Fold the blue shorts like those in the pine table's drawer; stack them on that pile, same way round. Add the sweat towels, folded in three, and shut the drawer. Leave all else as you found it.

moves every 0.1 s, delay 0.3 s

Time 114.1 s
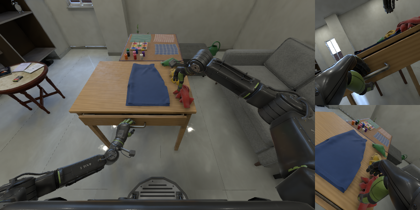C550 R527606377486599498488500599070t515504624i521589625m504589625r488590622l473589609e594570303 L462663344529571565500567426024t515473624i521435625m504434625r487433621l473431609e394610253 E500550

Lt500496500i500505500m500505500r500505500l500505500
Lt500496500i500505500m500505500r500505500l500505500
Lt500495500i500505500m500505500r500505500l500506500
Lt500495500i500505500m500505500r500505500l500506500
Lt500499500i500506500m500505500r500505500l500506500
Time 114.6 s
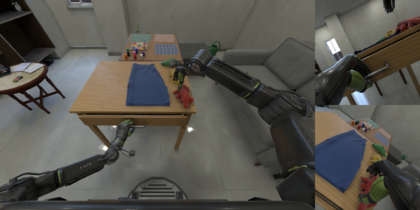C550 R527606377486599498488500599070t515504624i521589625m504589625r488590622l473589609e594570303 L462663344529571564500567426011t515467624i521441625m504441625r487440622l473438609e394610253 E500550

Li500501499m500505500r500505500l500505500
Lt501491497i500506498m500501499r500506500l500505500
Lt502476491i499512495m500503497l501502499
Lt504465484i498519492m501506496l501503499
Lt504465482i498520490m501507496l502504499
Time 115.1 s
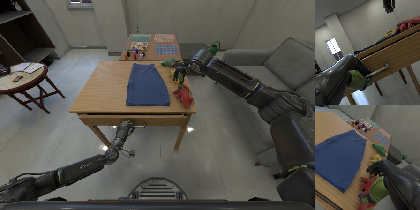C550 R527606377486599498488500599070t515504624i521589625m504589625r488590622l473589609e594570303 L462663344529571564500567426005t515466625i521445626m504448625r487448622l472446610e394610253 E500550

Li497521490l502504499
hold
Lt504468484m500505498l502505498
L500495499500500500500t504469484
hold
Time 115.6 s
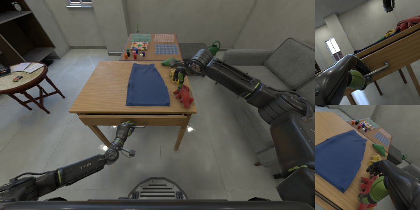C550 R527606377487599498488500599070t515504624i521589625m504589625r488590622l473589609e594569302 L462664343529571564499567426000t515460623i521446626m505450623r487451622l472446610e394610253 E500550

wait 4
Lm500504498l504504498
hold
hold
L500495498t505468483m500505497l501502499
L500495494
L500495490
L500494485
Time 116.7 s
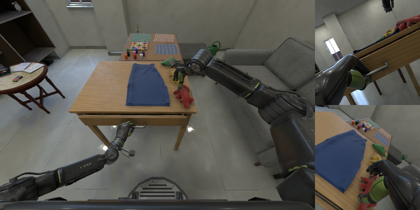C550 R527606377486599498488500599070t515504624i521589625m504589625r488590622l473589609e594569302 L462664343529572563498567425000t515460623i520446625m504450623r487451622l472446609e394610253 E500550

L500494482
L500495480
L500495480
L500494480
L499494481
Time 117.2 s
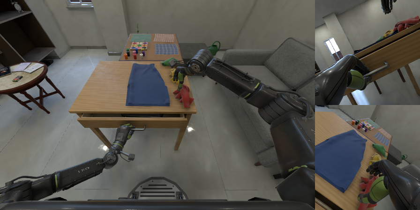C550 R527606377486599498488500599070t515504624i521589625m504589625r488590622l473589609e594569302 L462664337529572563499567425000t515460623i520446625m504451623r487451622l472446609e392610249 E500550

L499495481
L500495480
L500494480
L499494480
L499495480
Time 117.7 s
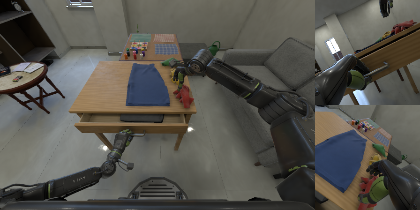C550 R527606377486599498488500599070t515504624i521589625m504589625r488590622l473589609e594569302 L462664327529572564499567426000t515460623i520446625m504451623r487451622l472446609e390608244 E500550

L499495480
L499494480
L499494480
L499494480501499500500
L499494480
